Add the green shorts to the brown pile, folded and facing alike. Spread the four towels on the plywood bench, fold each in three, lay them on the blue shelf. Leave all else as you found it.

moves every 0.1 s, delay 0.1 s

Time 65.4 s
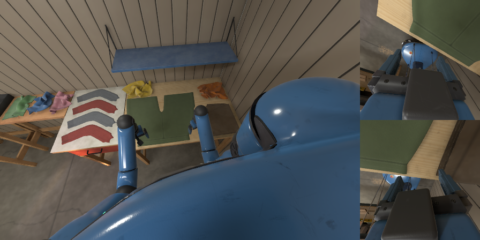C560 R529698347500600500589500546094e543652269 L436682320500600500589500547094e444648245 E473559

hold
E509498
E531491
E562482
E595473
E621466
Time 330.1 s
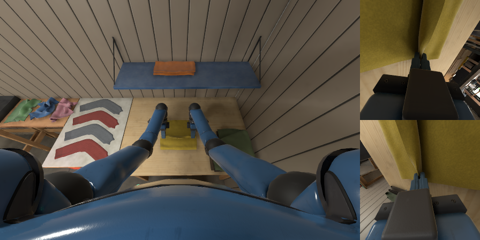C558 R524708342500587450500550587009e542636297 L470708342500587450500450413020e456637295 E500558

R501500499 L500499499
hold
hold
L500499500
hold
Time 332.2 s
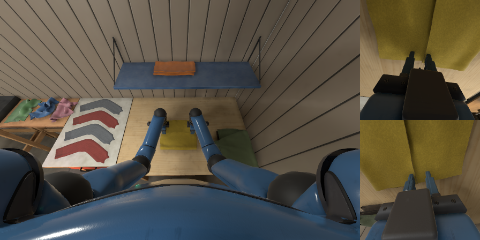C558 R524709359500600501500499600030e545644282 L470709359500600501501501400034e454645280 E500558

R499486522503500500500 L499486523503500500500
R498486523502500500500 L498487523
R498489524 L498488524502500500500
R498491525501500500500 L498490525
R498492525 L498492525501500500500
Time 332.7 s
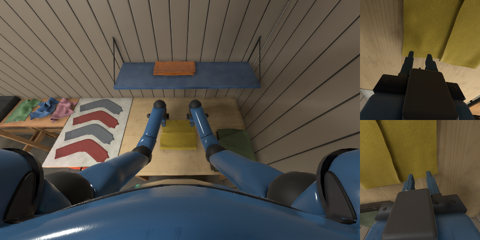C558 R523703373500600504500496600033e543638293 L469703373500600505501505400034e455640291 E500558

R498493520501500500500 L499493520
R499494514 L499495514
R500497506 L499497506
R500498501 L500498501
hold
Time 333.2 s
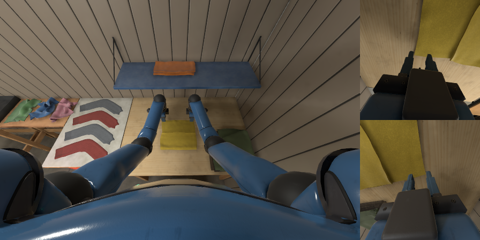C558 R522701379500600505500495600033e541634299 L468701379500600505501505400034e455635297 E500558

hold
R500501500 L500501500
R500505500e500505500 L500505500e500505499
R500512500e500512500 L500512500e500513499
R500517500e500518500 L500517500e500518499
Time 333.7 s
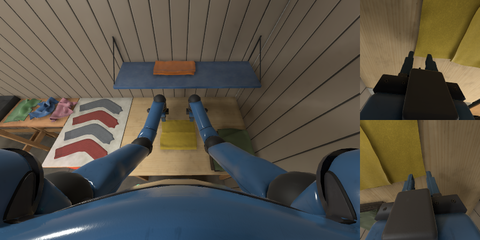C558 R522701379500600505500495600033e541634299 L468701379500600505501505400034e455635297 E500558

R500516500e500517500 L500516500e500518499
R500510500e500511500 L500510500e500511499
R500503500
hold
L500499499
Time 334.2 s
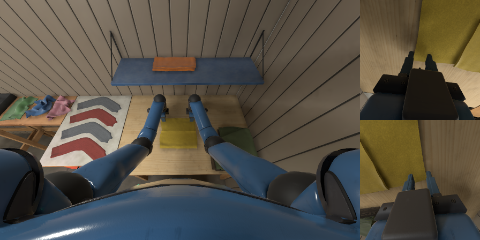C558 R522701379500600505500495600033e541634299 L468701379500600505501505400034e455635297 E500558

hold
hold
R500501501499500500500 L500502502499500500500
R500503502497500500500 L499503503497500500500
R500505503494500500500 L499505505494500500500
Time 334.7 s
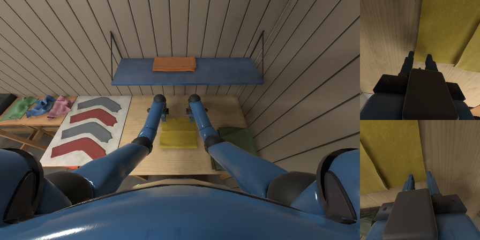C558 R522701380500600503500497600033e541633301 L468701380500600503501503400034e455634300 E500558

R500507503493500500500 L499507505493501500500
R500506502495500500500 L500506503495501500500
R500505500497500500500 L500505500
R500502499
hold
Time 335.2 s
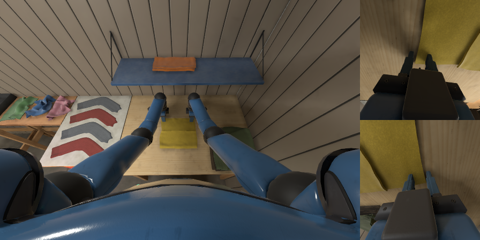C558 R522704380500600495500505600033e540626308 L468705381500600495500495400034e456628306 E500558

hold
hold
hold
R500502500 L500502500
R500503499 L500503500
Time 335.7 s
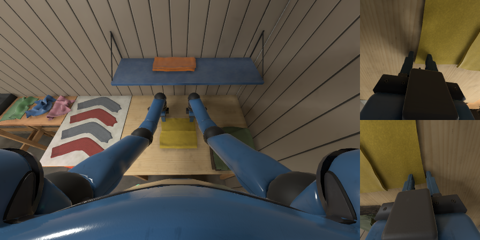C558 R522705380500600495500505600033e540626308 L468705381500600495500495400034e456628306 E500558

R500502499 L500503500
R500502500 L500503499
hold
R500502500500500500495 L500502499499500500495
R500502499 L500502498
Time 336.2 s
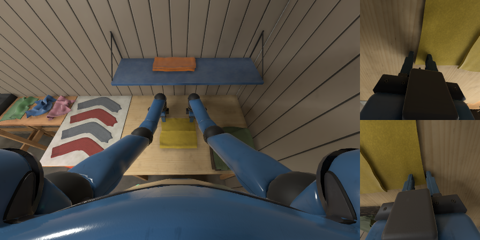C558 R522706381500600495500505600033e540626309 L468706381500600495500495400034e456627307 E500558

R500502498500500500490 L500503497500500500489
R500502497 L500502497
R500502497500500500493 L500503497500500500494
R500503497 L500503496
R500503497500500500494 L500503496500500500494
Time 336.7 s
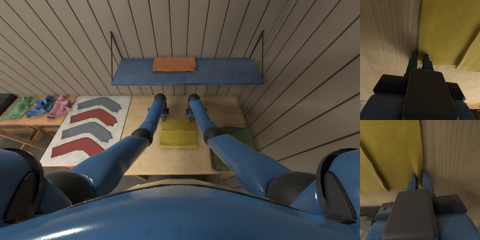C558 R522706380500600495500505600017e540627307 L468705380500600495500495400017e456629306 E500558

R500503496 L500504496
R500503497500500500497 L500504496499500500496
R500503496 L500504496
R500504497 L500504497500500500495
R500504496500500500495 L500504496
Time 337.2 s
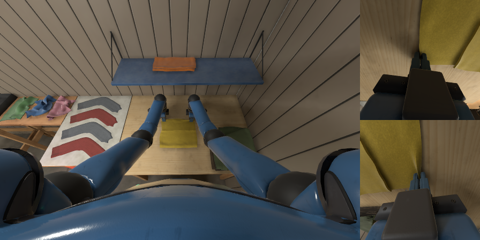C558 R522705378500600495500505600007e540629305 L468705379500600496500496400004e456630304 E500558

L500504495
R501504497
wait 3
L499505498
hold
hold
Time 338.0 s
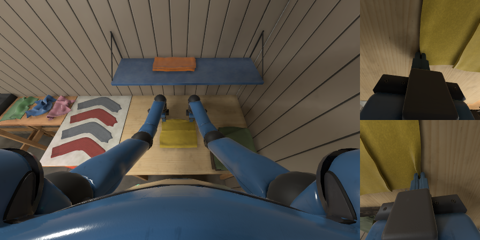C558 R522705378500600496500504600004e540630304 L468705378500600496500496400004e456631303 E500558

R501496497501500499500 L500497496501500500500
R502488495503500499500 L501489493503499500500
R503477492507500500500 L502478491506499500500
R503469488510500500500 L503469487509500500500
R503469483511500500500 L502469481511500500500
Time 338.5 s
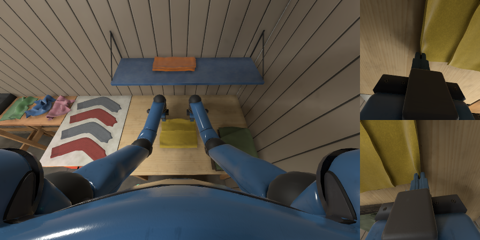C558 R523696374500600505499495600004e543638293 L469697374500600505501505400003e455639292 E500558

R502472479512500500500 L501472477512500500500
R500477475513501500500 L500477475513500500500
R499482472513501499500 L500481472513500500500
R500486470512500499500 L500486470512500500500
R500489468512500500500 L500490468512500501500
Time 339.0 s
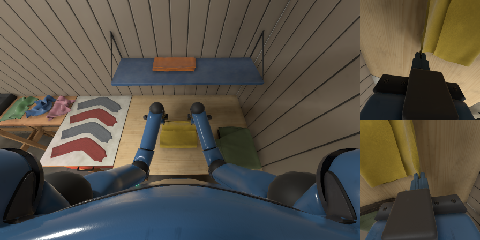C558 R524684360501596528500472596004e547649270 L469685360500596528501528404003e452649268 E500558

R500495467513500500500 L500495466512500500500
R500500466513500500500 L500500466512500500500
R500505467512500500500 L500505467512500500500
R500509469512500500500 L500510468512500500500
R500515471512500500500 L499515471512500500500
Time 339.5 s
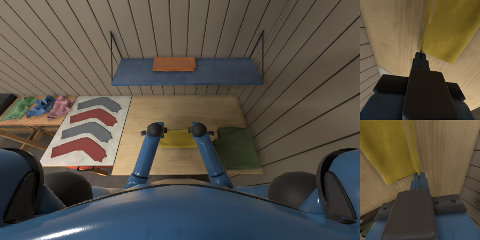C558 R524685342501587550500450587004e556652242 L469685342500587549501549413003e444652239 E500558

R500520474511499500500 L500520474511501500500
R500525479510499500500 L500525479510501500500
R500528483510500501500 L500528484510500500500
R500525489508500500500 L500525489508500500500
R500519494505500500500 L500518493505500500500
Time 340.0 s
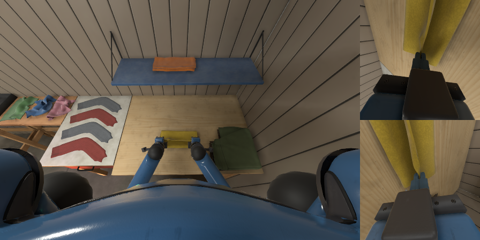C558 R524699331500576565500435576004e567649226 L469699331500576565500565424003e435648221 E500558

R500510497 L500510497
R500503499501500500500
hold
hold
hold
R500498500500500500510 L500498500500500500510
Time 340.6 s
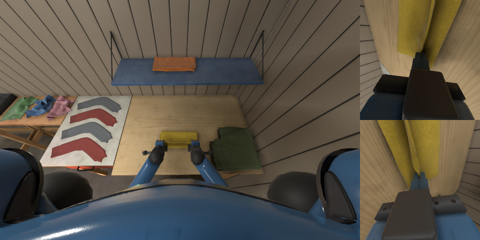C558 R524701330500575566500434575004e568649226 L469701330500575566501566425003e434648220 E500558

R500497500499500500514 L500497500500500500516
L500497500
R500498501499500500524 L500498500499500500525
R500497501 L500498501
R500497500499500500500 L500497501499500500500
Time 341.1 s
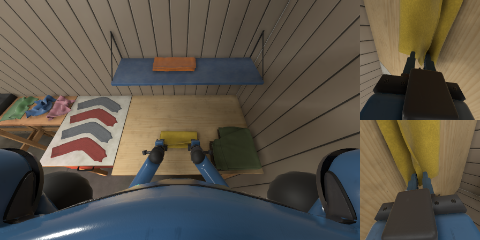C558 R524700331500576565500435576028e568649226 L469700330500576565501565424028e434648221 E500558

hold
hold
hold
hold
R501500500496500500500 L500500499497500500500
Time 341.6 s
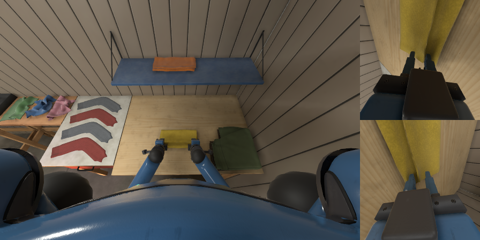C558 R524699330500577564500436577028e568649226 L469699330500576565501565424028e435648221 E500558

R501501499493500501500 L500501498493500500500
R500502498489500501500 L500502498488500500500
R500503496485499500500 L500503497485500500500
R499502496484499500500 L500503496484500500500
R500502496484500500500 L500502495484500500500
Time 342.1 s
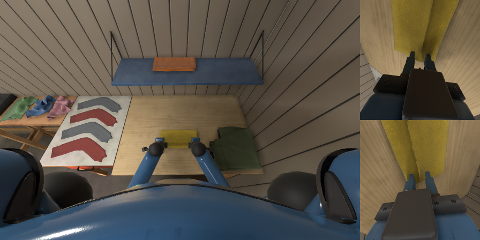C558 R524700329499589546500454589028e562651232 L469700329500589546501546411028e439650227 E500558

R500502495484500500500 L501502495484500500500
R500502493484500500500 L500502494484500500500
R500502492484500500500 L500502492484500500500
R500501489484500500500 L500501489484500500500
R500501483485500500500 L500501483485500500500
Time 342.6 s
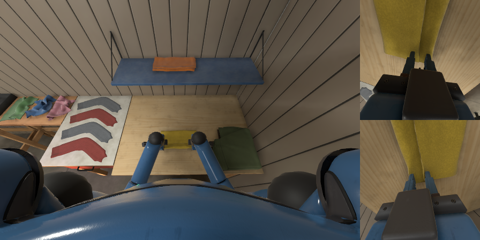C558 R524701325499599517499483599028e556652242 L469701324500598517501517402028e444652239 E500558

R499500477487500500507 L500500477486500500507
R497494477491500500500 L503494477491500500500
R494488482496500500518 L507488482497500500519
R491485493502500500500 L510485492501500500500
R488485504505500500508 L513485504504500500518
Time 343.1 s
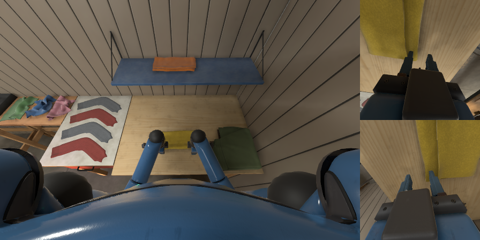C558 R522697316499600505499495600046e556652242 L472697315500600505501505400047e444652239 E500558

R487490515505500500500 L514490515506500500500
R488495521505500500504 L513495521505500500504
R490498519504500500500 L510498519504500500500
R493499513503500500500 L507499514503500500500
R497499506
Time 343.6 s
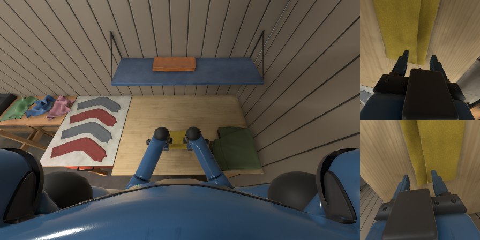C558 R516694324500599514499486599058e554652247 L478694324500599514501514401058e446652244 E500558

L501499501
R500500500
L500500500
R500501500500500500503 L500501500500500500503
R499504501500500500503 L500505501
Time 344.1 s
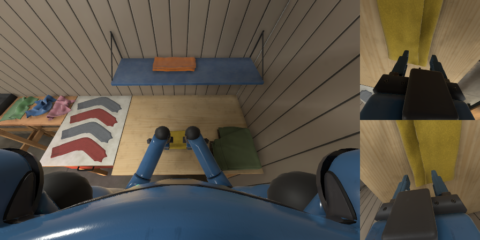C558 R516694324499599514499486599058e553652248 L478694324500599514501514401058e446652245 E500558

R499509502500500500505 L500509501500500500506
R500515502 L500514501
R500518502 L499518502
R500516502 L499516501
R500511501 L500512500
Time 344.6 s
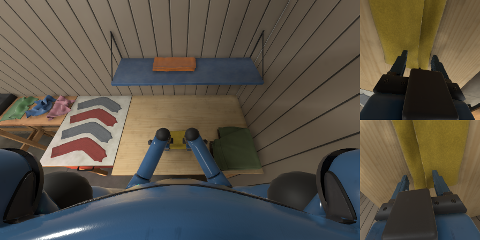C558 R515702326500599514499486599063e553652248 L478702325500599514501514401064e446652244 E500558

R500505500 L500506500
hold
R500500500
hold
L500500500
R500501500 L500501500
R500502500 L500502500
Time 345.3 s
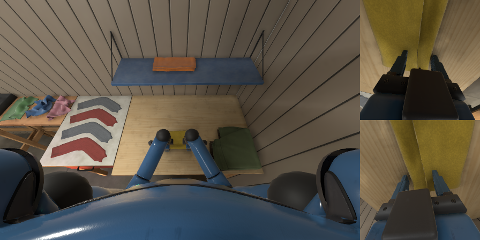C558 R515704326499599514499486599063e554652247 L478704325500599514501514401064e446652244 E500558

R500503500 L500502500
R500503500 L500503500
R500503500 L500503500
R500502500500500500493 L500502501500500500492
R500502502 L500502502
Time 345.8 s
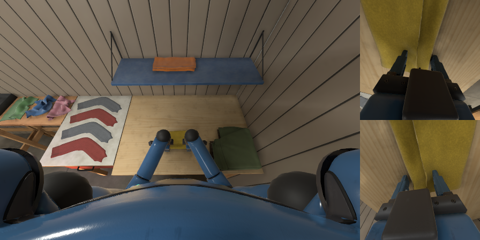C558 R515705326499599514500486599063e554652248 L478705325500599514501514401064e446652244 E500558

R500502503499500500485 L500502503500501500484
R500502505 L500502505
R500501505500500500482 L500502506500500500480
R500501503 L500501504
R500502502500500500490 L500502503499500500490
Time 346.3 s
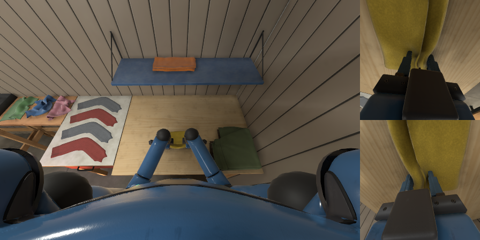C558 R515705327499599514500486599040e553652249 L478705327500599514500514401040e447652245 E500558

R500502504500500500490 L500502503500500500490
R501502503499500499493 L499502503499500500493
R501502504 L499503504
R501503503499500500490 L500503504499500500490
R501503504 L500502504500500501490
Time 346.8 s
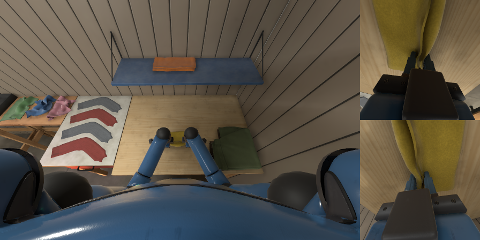C558 R515704330500599515499485599018e552652251 L478704329501599514500514401019e447652248 E500558

R500503503499500500493 L499503503499500501491
R500503504 L499503504
R501503505499500500494 L499504505500500500493
R501503505500500500494 L499504505500500500493
R500503504500501499494 L498504503499500501494
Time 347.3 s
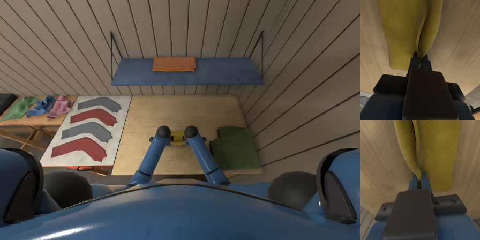C558 R515704332499599514499486599011e551652253 L479704331501599515500515401011e448652249 E500558

R500503503499501499494 L498504502499500501494
R501503502499500500494 L498504502500500500495
R501502501
L498503501
hold
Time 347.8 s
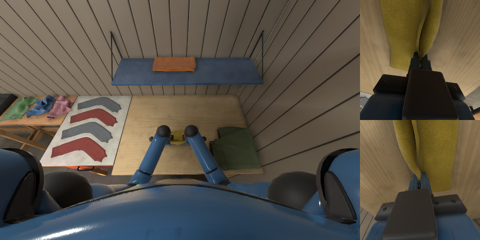C558 R515704332499599514500486599010e551652253 L479704332501599514501514401011e448652250 E500558

hold
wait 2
R501501501 L498502501
R501497501e500494500 L498497501e500494500
R500490501e500486500 L499490500e500486500
R500483500e500480501 L499483500e500480500
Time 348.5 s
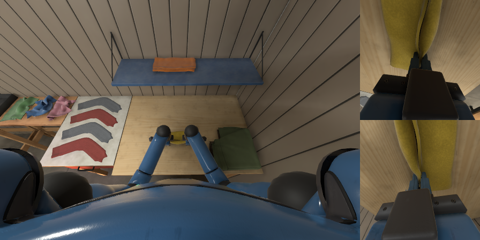C558 R515705332499599514500486599010e551652252 L478704331501599514501514401011e448652249 E500558

R500476500e500479501 L499476500e500479501
R501474499e500479501 L500474500e500479501
R501476499e500479500 L500476499e500479501
R500479500e500479500 L500479500e500479500
R500480501e500479501 L500480500e500479500
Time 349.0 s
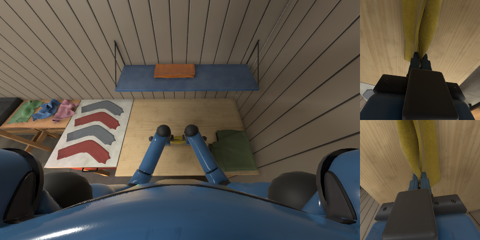C558 R515703332500599514500486599010e551653253 L478703331500599514501514401011e448653249 E500558

R500479500e500479500 L500479500e500479501
R500479500e500479500 L499479500e500479500
R500479500e500479500 L499479500e500479500
R500480500e500479500 L500480499e500479500
R501479499e500479500 L500479500e500479500
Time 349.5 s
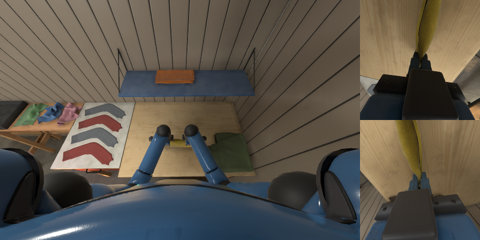C558 R515703332500599514500486599010e551652253 L478703331500599514501514401011e448652249 E500558

R501479500e500479500 L500480500e500479500
R500483500e500479500 L500483500e500479500
R500490500e500483500 L500489500e500483500
hold
hold
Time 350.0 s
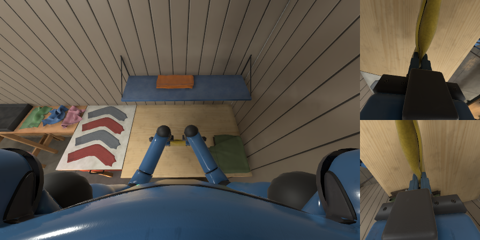C558 R515705332500599514500486599010e551652253 L478705331500599514501514401011e448652249 E500558

R500499500
hold
hold
hold
hold
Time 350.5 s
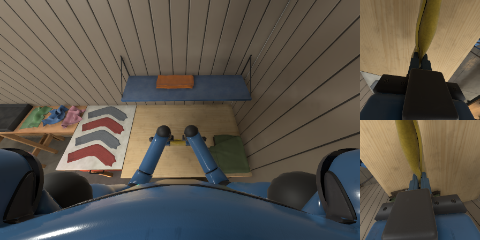C558 R515705332500599514500486599010e551652253 L478705331500599514501514401011e448652249 E500558

hold
hold
hold
hold
hold
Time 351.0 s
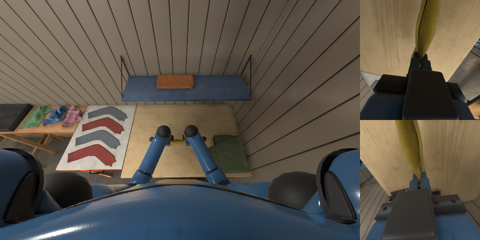C558 R515705332500599514500486599010e551652253 L478705331500599514501514401011e448652249 E500558

hold
hold
hold
hold
hold
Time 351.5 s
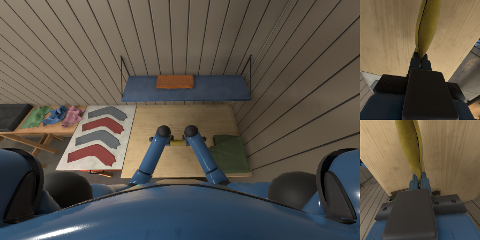C558 R515705332500599514500486599010e551652253 L478705331500599514501514401011e448652249 E500558

hold
hold
hold
R500490501502500500500 L500490501502500501500
R500479503504500500500 L500480503504500501500
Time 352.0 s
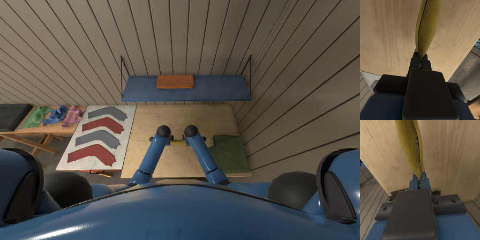C558 R515702332499599516500484599010e551652252 L478702332500599516501516401011e448652249 E500558

R500468505507500500500 L500469505507500500500
R500460506509500499500 L499460506509500500500
R500457506510500499500 L500456507510500500500
R501457507510500500500 L500457508510500500500
R501456509510499500500 L500457510510500501500
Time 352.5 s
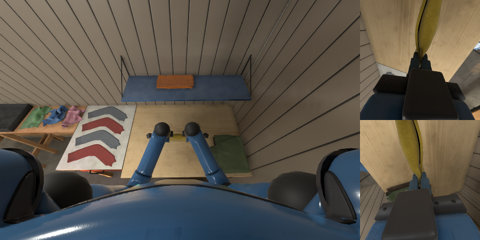C558 R515682336500595531500469595010e552652251 L478682335500595530501530405011e448652248 E500558

R500456510510499499500 L500457510510500501500
R500457511509500500500 L500457511510500500500
R500457512509500500500 L500457512509500500500
R500457514510500500500 L500457514509499500500
R500457515510500500500 L500458515509499500500
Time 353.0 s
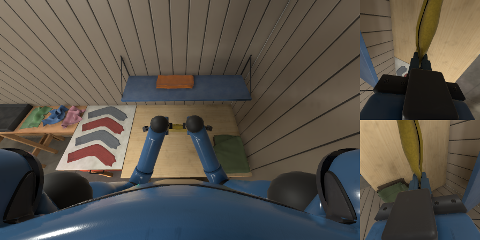C558 R515658342499588547499453588009e548651257 L478658341499589546501546411011e451652255 E500558

R500458516509500500500 L500458516509500501500
R500458517509500500500 L499458517510500501500
R500458517509501499500 L499458517510500500500
R500459516509501500500 L499460516509500500500
R500467513507500500500 L500467513507500500500
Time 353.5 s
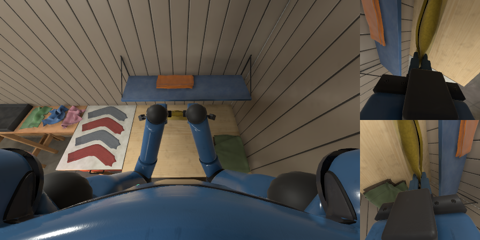C558 R515635351499580561499439580009e541648269 L478635350499580561501561420011e457649267 E500558

R500477509505500500500 L500476509505500500500
R500487504 L500487505
R500495501502500500500
hold
hold
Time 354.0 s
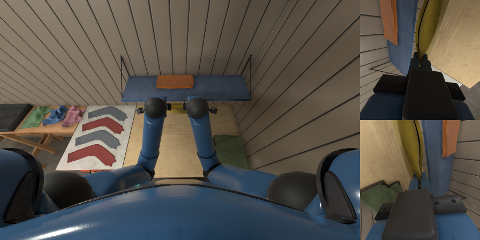C558 R515628353499577564499436577009e539647273 L478629353499577564501564423011e459647272 E500558

L500499499501500500500
hold
hold
L500500500 B500499500
B501492497
B502479493
